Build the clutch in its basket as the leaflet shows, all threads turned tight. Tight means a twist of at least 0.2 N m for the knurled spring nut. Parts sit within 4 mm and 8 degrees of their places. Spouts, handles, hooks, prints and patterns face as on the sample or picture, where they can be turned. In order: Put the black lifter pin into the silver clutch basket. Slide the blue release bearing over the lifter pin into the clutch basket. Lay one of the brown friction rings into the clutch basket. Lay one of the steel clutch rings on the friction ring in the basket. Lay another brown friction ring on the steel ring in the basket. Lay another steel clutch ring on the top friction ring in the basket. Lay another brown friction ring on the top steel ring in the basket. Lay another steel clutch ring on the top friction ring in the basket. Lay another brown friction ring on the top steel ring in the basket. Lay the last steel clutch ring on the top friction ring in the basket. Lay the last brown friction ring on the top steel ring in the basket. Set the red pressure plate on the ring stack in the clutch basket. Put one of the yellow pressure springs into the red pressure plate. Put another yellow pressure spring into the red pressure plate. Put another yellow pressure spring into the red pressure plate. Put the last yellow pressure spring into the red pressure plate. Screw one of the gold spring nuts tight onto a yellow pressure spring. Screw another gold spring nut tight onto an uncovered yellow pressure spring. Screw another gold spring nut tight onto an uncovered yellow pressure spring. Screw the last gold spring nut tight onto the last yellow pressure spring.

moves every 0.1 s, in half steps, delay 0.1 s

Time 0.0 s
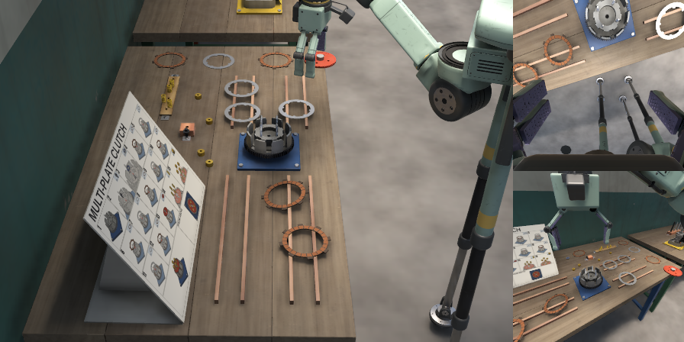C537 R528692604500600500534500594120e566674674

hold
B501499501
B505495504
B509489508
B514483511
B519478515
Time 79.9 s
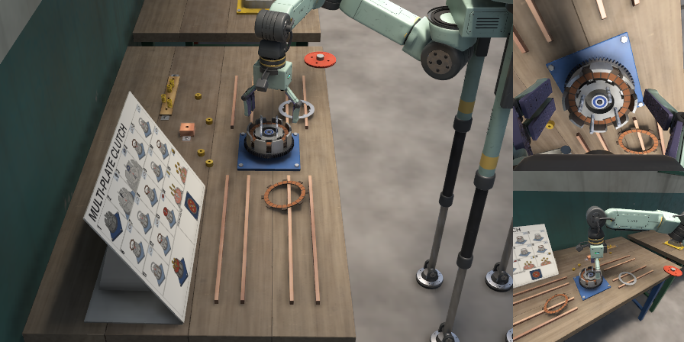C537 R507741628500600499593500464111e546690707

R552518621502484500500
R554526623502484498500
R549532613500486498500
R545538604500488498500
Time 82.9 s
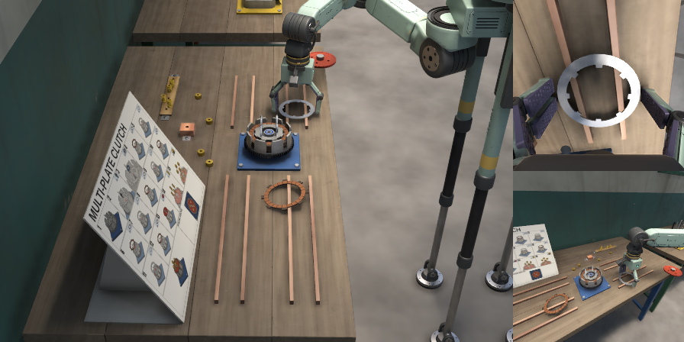C537 R523762667500600500598500482104e573705742

hold
hold
hold
R500500500500500500490
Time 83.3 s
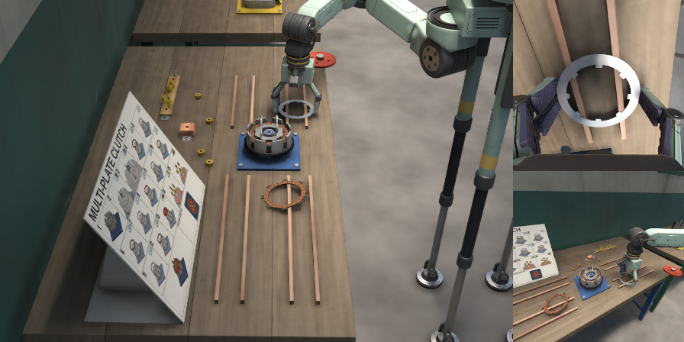C537 R523762667500600500598500482097e573705742

hold
hold
hold
hold
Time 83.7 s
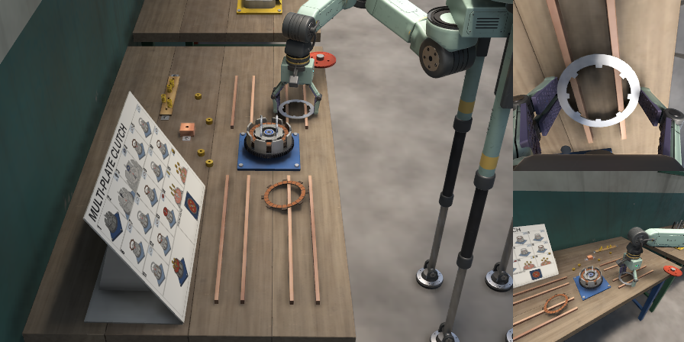C537 R523762667500600500598500482097e573705742

R500488500
R498472498
R495446488
R488426473500498500500
R478418446500494500500
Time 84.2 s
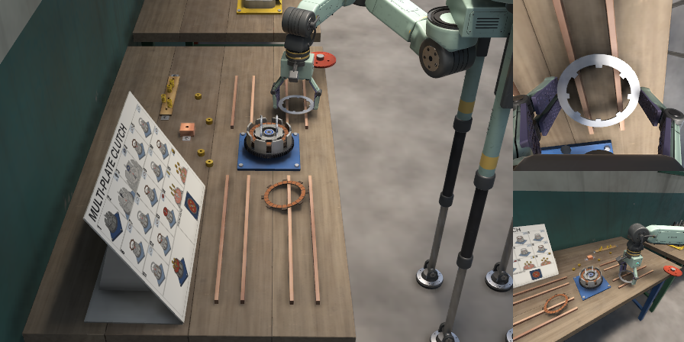C537 R522756666500600500598500482097e572702741

R467422421500492498500
R460436402500490498500
R455446392500488500500
R453462386500488502500
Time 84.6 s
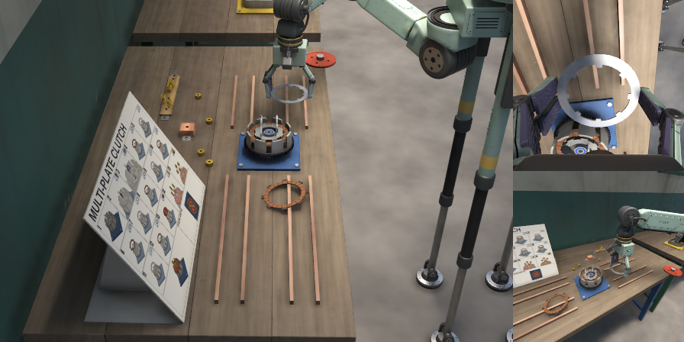C537 R516740651501600500599499487097e560693728

R453474388500488502500
R456488398500488502500
R463498413500490502500
R475508440
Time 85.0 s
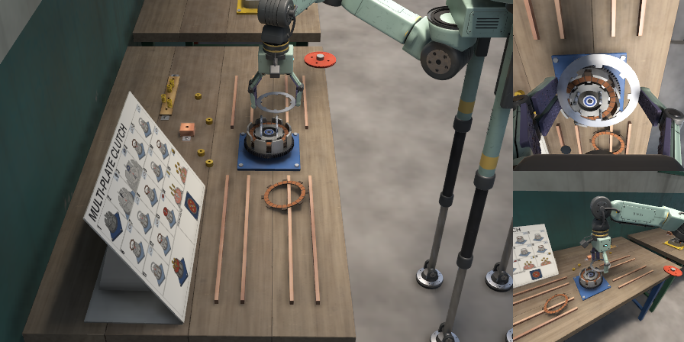C537 R507734628501600501600499496097e547689707

R485514467500498502500
R493512489
R498506498498498500500
hold
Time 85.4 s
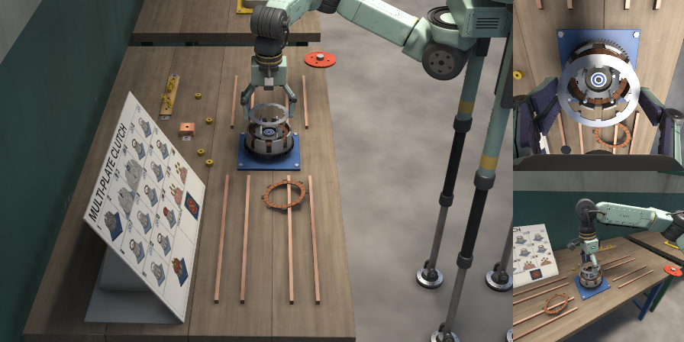C537 R503736619500600501600500499097e542689698

hold
R500506500
R500516500
R500528500
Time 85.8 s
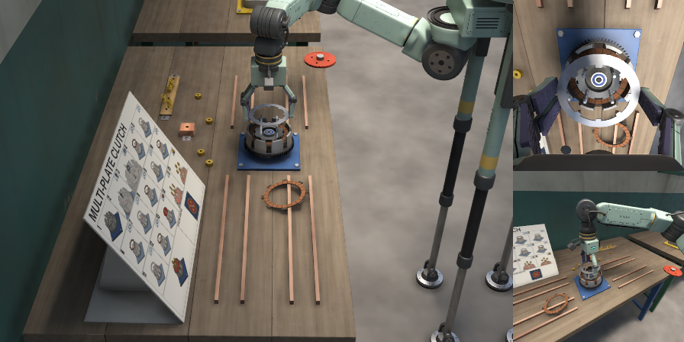C537 R503736619500600500600500499097e542690699

R500534500
R500536502
R500530502
R500518500
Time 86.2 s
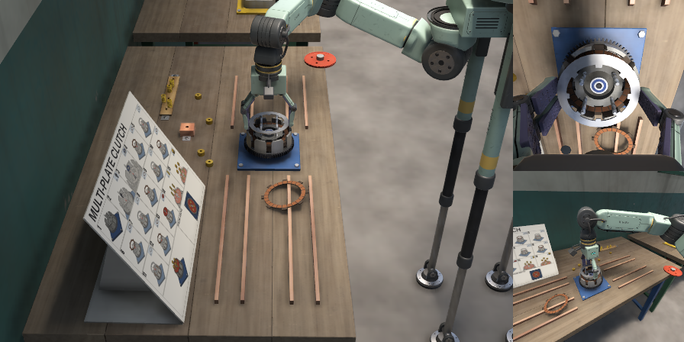C537 R503743619501600500600500499097e542693700

R500508500500500500510
R500502500500500500508
hold
hold
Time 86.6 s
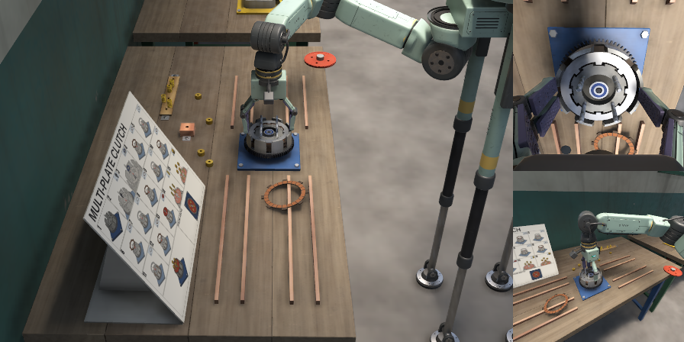C537 R503745619500600500600500499104e541694700

hold
hold
R500488500
R501476494500496500500
R505474466496478500500
